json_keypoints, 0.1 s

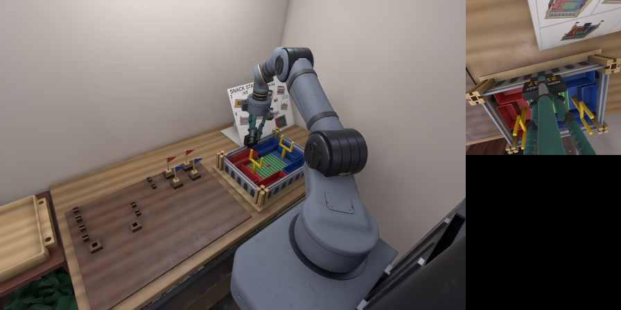R 603 -319 117, 1 0 -100, 51 -86 0, 29. Base. Camera -5 326 719, 59 -51 -63, -61 -79 6
{"arm": {"points": [601.9, -318.8, 237.0, 590.4, -297.6, 116.9, 615.4, -339.7, 117.0]}, "base": [0.0, 0.0, 0.000]}

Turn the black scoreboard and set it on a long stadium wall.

{"arm": {"points": [601.8, -319.0, 237.0, 586.1, -290.7, 116.9, 619.3, -346.7, 117.0]}, "base": [0.0, 0.1, 0.000]}
